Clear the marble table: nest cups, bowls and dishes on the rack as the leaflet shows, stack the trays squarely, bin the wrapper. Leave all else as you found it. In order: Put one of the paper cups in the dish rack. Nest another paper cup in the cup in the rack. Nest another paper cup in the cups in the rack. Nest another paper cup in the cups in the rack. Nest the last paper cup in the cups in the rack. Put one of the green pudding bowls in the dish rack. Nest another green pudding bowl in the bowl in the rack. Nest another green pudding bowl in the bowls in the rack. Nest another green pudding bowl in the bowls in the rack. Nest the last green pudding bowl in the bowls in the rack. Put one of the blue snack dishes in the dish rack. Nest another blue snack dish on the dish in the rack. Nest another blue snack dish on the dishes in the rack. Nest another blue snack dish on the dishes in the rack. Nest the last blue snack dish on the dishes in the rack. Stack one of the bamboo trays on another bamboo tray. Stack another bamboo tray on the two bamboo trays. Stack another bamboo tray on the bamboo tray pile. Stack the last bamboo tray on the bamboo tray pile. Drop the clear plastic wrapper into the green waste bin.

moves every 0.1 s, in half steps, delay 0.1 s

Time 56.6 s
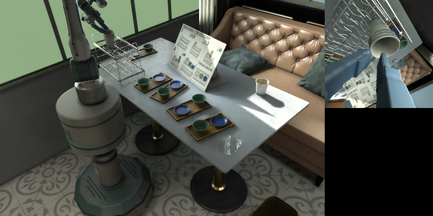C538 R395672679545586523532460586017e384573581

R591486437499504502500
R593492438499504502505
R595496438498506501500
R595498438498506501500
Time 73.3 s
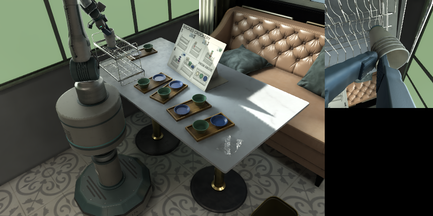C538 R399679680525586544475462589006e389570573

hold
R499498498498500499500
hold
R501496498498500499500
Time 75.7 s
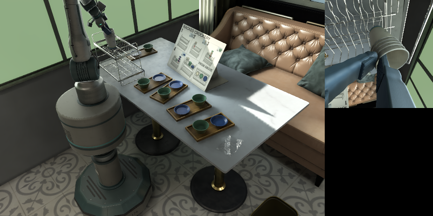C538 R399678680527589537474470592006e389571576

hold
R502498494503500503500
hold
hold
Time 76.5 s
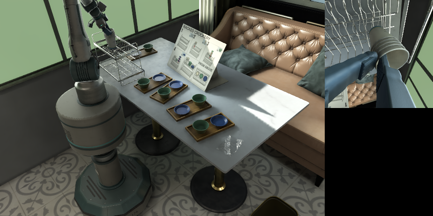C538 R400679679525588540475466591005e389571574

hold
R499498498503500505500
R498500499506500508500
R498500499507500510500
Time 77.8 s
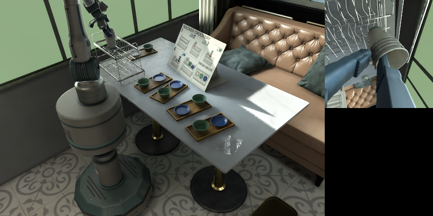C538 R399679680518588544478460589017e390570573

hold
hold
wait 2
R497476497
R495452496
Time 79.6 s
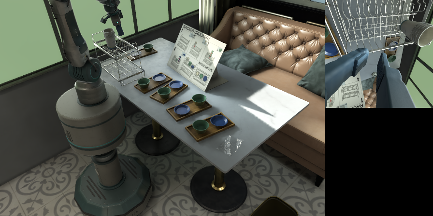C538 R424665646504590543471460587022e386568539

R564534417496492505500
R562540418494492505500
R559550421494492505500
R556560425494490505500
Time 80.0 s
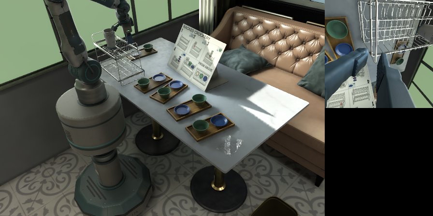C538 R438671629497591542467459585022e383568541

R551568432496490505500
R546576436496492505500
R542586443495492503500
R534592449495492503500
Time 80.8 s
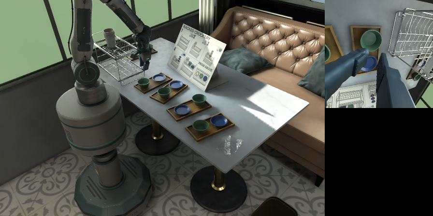C538 R456705607484591539459458581022e415571559

R501580488497494503500
R500556494498496501500
R498528499
hold
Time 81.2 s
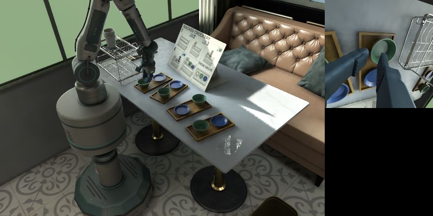C538 R457722605479591537456458579022e433578566

hold
hold
hold
hold
hold
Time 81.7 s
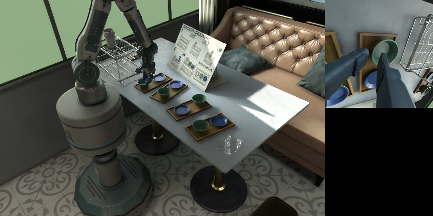C538 R457724605480591536456459579022e434579566

R498498501
hold
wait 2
R496512505
R493528510
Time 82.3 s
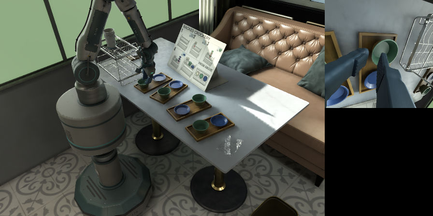C538 R457724605480591536456459579022e434579567

R492542514
R490544512
R493540508
R495532503500500500478
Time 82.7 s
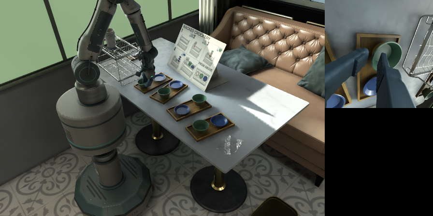C538 R456732608480591536456459579022e441584571

R498522499
R499512498
hold
R499500498
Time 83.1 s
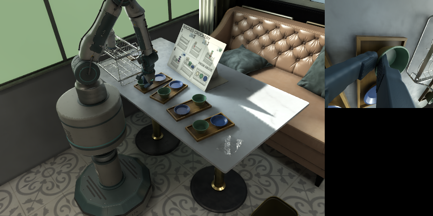C538 R456738608479591536456458579005e446588574

hold
hold
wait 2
R498480499
R500458500
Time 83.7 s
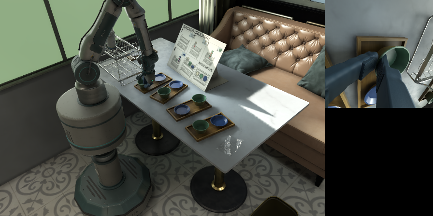C538 R456738608479591537456458579004e447588574

R498434501504498501500
R498418501505498504500
R498402501507498504500
R495394503505496504500
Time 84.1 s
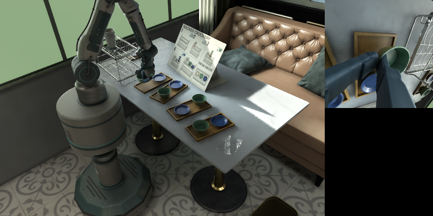C538 R456725608479590538455457578004e436580568

R494390505505496506500
R494390507505496506500
R491390508505496504500
R488390511505496504500
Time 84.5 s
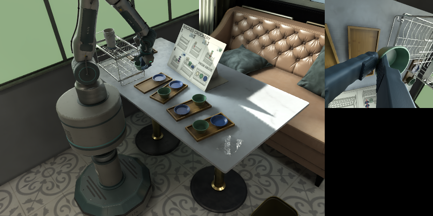C538 R455703609475588540455453576004e417572560

R484392518
R479394527503496503500
R470402539
R461412549502496501500
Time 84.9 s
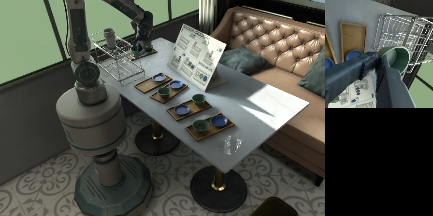C538 R452681612473587541454451574004e400568553

R448434564502496501500
R440456576502496501500
R436482583502496501500
R433500585
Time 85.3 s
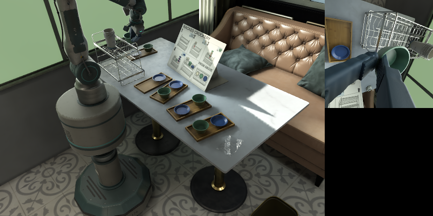C538 R442667625473587540452451573004e391568549

R433516585500498500500
R436524583501496498500
R436534581499496498500
R437540579499498498500
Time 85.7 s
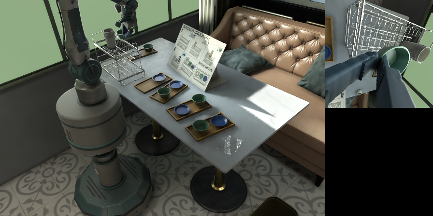C538 R428669642473588538449453572004e394568553

R440548576497498497500
R447552568497498497500
R460548551499498498500
R474540530499498498500
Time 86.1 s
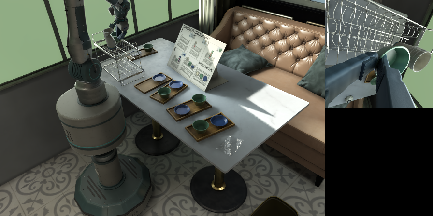C538 R416679658474590534447457573004e398569564

R488522511
R498508501
hold
hold
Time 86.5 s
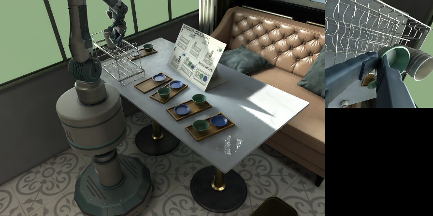C538 R413685663475591533446459573004e400570570

hold
hold
R499498496
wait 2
R501496496
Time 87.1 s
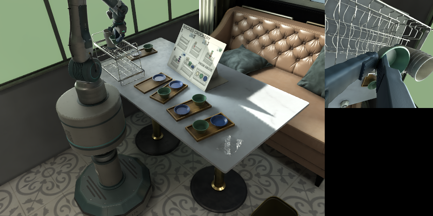C538 R413685662475591533446458573004e400570570

hold
hold
R494520505
R490544507
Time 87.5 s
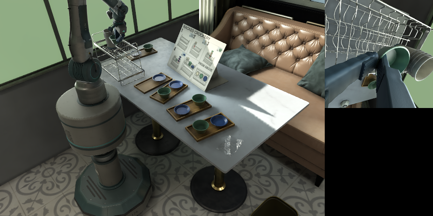C538 R413685662475591533446458573004e400570570

R492562506
R498560501
R499548498
R499532496501500498511
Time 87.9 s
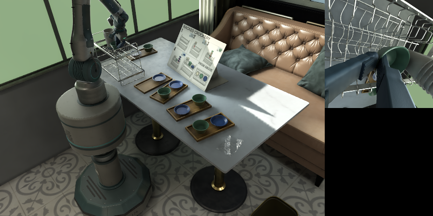C538 R412698664475591533446458573004e403573578

R499514496
R499504496
hold
R501498498
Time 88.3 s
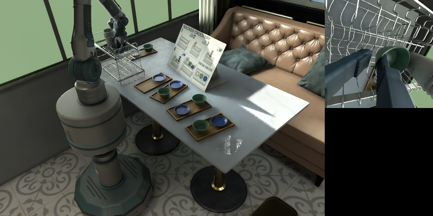C538 R411701664476591533445459573017e404574581

hold
hold
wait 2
R499474496
R502450494
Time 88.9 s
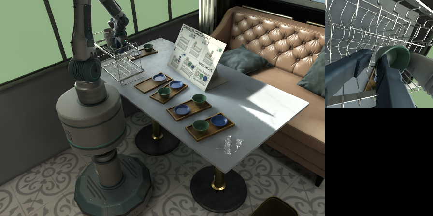C538 R412701664476591533445459573017e404574581

R502430494
R508424502
R529434529498498499500
R552452557497496497505
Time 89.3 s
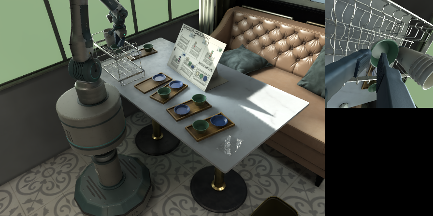C538 R412689663476591533445459573017e401571573

R565478577497496497500
R567496584497496497500
R567510584497496497500
R565520584499496498500
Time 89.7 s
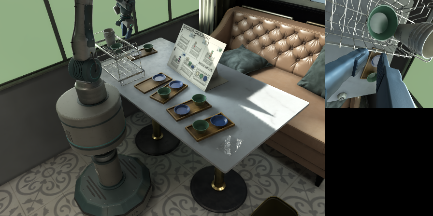C538 R425683678477592530443462573022e407575584

R561530583
R559536582
R557542581502498499500
R554548578
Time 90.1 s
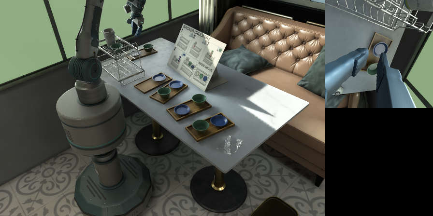C538 R438689697477593528441464572022e417586602

R550556577
R549560575504500501500
R545564574
R542568571506502502500
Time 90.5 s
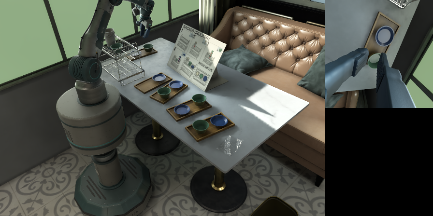C538 R448699712476593528440464571022e426603618

R537574567508502502500
R533576560507502504500
R523566542
R514550525506502502500
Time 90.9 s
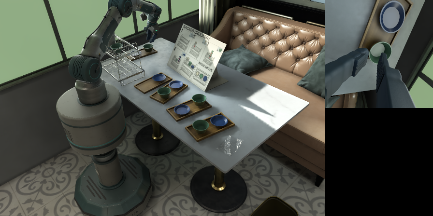C538 R456714727474592530441461571022e434624630

R503524509
hold
R499498498
hold
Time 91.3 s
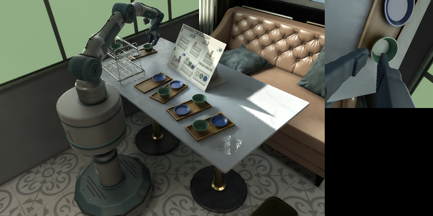C538 R459724732473591532442458570022e435631632

R499500498
R494512500
R489526501
R487540502
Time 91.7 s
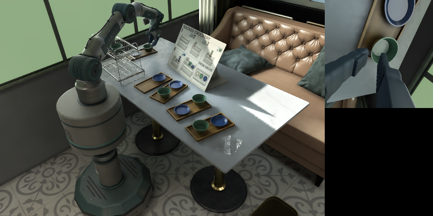C538 R459724732474591533442458570022e435631633

R489542503
R493538502
R496530501500500500478
R498520499
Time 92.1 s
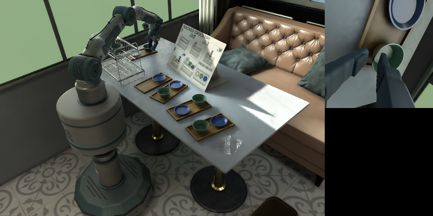C538 R456733733473591532442458570022e435636635

R499512496
hold
hold
hold
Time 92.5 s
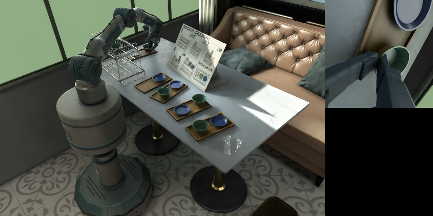C538 R456737734473591532442458570004e435638635

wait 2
R499478496
R500456494
R494426484501500502500
R488414469505500506500
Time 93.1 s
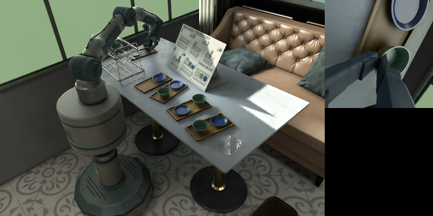C538 R457735733473591532442458570004e435636634

R481404451506502508500
R475406436504502507500
R471408429502500507500
R470412424500500506500
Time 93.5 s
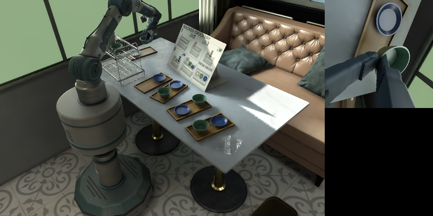C538 R453715724470588536445453569004e432616625

R467418421500500506500
R463420420501500504500
R460424417
R458426417499500502500
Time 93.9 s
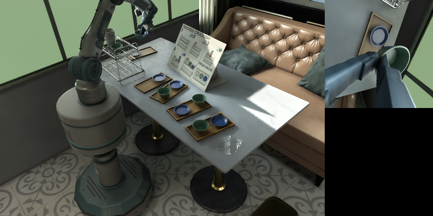C538 R446698708467587538447450569004e427597611

R454432416498500501500
R450436414
R447442411496500499500
R442448412497502497500
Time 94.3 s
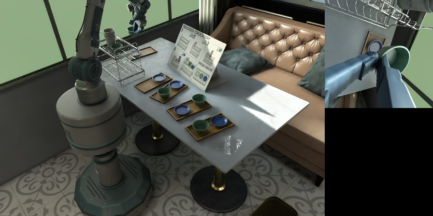C538 R436684691467587538448450569004e417582594

R434458412497502497500
R430472413495500494500
R428498420493500494500
R429522429493500494500
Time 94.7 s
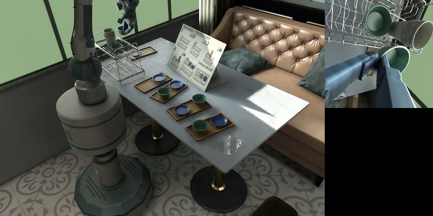C538 R423676672471588537447453571004e405572576

R449540454495500494500
R476544476497500495500
R492530491
hold
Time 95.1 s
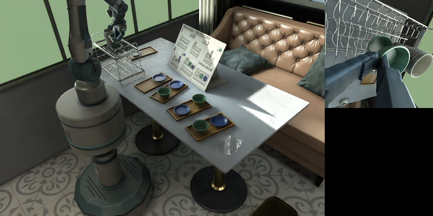C538 R413683662475591534446458573004e400570569

hold
hold
hold
hold
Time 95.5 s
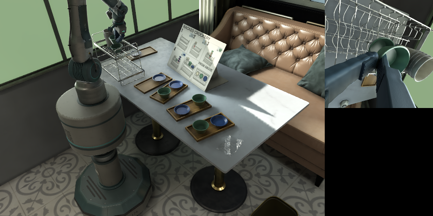C538 R412685662475591533445458573004e400570570

R497512503495500496500
R493526508492500493500
R494540507
R498542499
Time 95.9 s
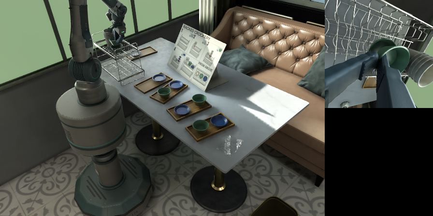C538 R412689664478593530444463574004e400571573

R499536496
R499524496500500500511
R499512498
R499504498
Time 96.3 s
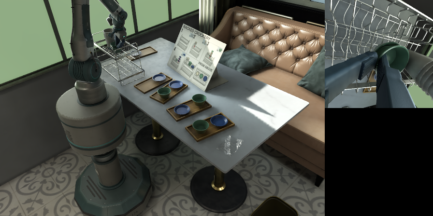C538 R412696663478593530444463574013e402572578

hold
hold
hold
R501498498
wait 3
R501474496
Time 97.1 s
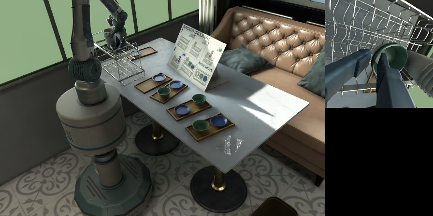C538 R412697664478593530444463574017e402573579

R502448492
R505426489
R511418484
R529418467
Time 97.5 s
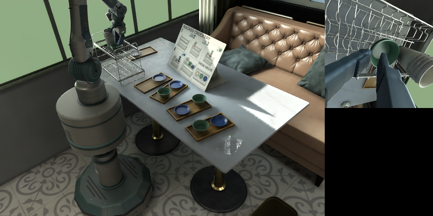C538 R412686662478593530444463574017e400571573

R547422447498500499500
R561440428
R569460420499498498505
R573480415
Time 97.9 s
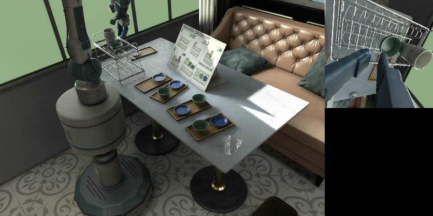C538 R423671651478593529444463574017e397568560

R575494414
R576510412
R575520414498498499500
R573528415
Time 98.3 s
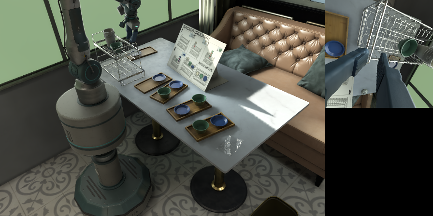C538 R439671633478593530443463574022e395568554

R573534415
R570542416
R568548418498498499500
R567554422
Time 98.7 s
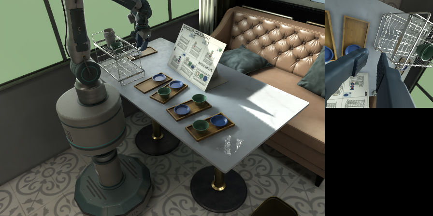C538 R454679616478593530443463573022e400568555

R566558424
R566560426500500500500
R563564427500498500500
R561568428500498500500
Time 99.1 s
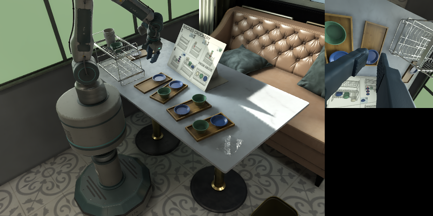C538 R467689603477592530443462573022e413570557

R558572431
R557574433500500500500
R557578435502498501500
R552582438
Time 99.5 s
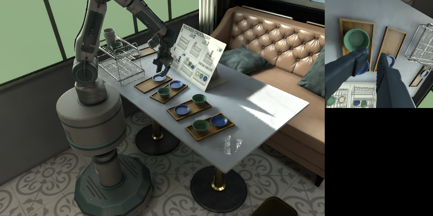C538 R481705587475592531443460571022e431576556

R545582445500500500500
R533570460500500500500
R519556477
R507530490500500500500
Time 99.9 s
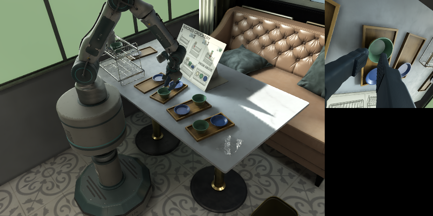C538 R490719577474591533443458570022e449586552

R501510496
hold
hold
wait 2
R497498503
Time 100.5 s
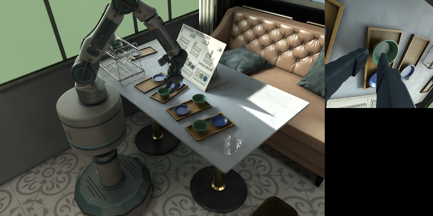C538 R491724576473591533443458570022e453589552

hold
R495496503
hold
hold
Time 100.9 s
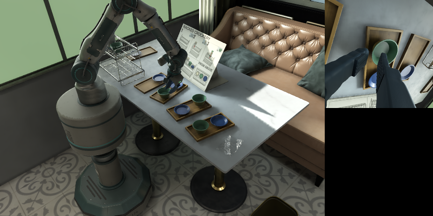C538 R491724577473591533443458570022e453588552

hold
R494514507
R490530512
R488540513
R488542511
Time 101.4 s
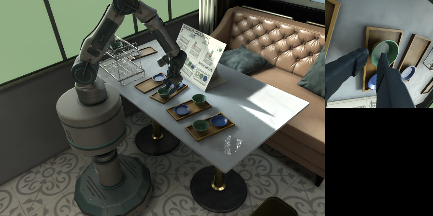C538 R490727578473591533443458570022e454590553

R491540508
R494532505498500499478
R498520501
R498512499501500498500
